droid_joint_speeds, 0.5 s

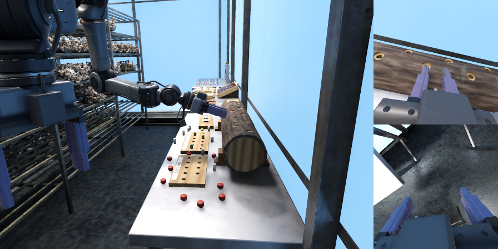R joints 90 41 -110 80 -71 3 130, 546 -304 232, 0 0 -100, 0 -100 0, 94. L joints -12 7 -6 99 31 -21 8, 528 371 168, 84 41 -35, 45 -89 1, 28. Torso joints 639. Base. Camera 860 -460 381, -49 83 -28, 86 50 -4

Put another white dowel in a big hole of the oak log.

[0.00, 0.00, 0.00, 0.00, 0.00, 0.00, 0.00, 0.00, -0.17, -0.19, 0.26, 0.33, 0.20, -1.18, -0.07, 0.71, 0.000, 0.000, 0.000, 0.000]
